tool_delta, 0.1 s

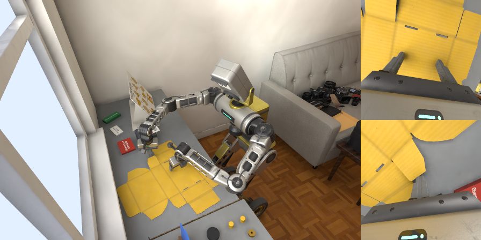R -256 969 909, -4 100 7, -99 -3 -10, 0. L -91 982 828, -19 93 32, 86 0 51, 82. Base. Camera 1000, -5 62 78, 100 8 0

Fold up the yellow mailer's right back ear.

R516493483501504494500 L497501514500500500500 B500500500
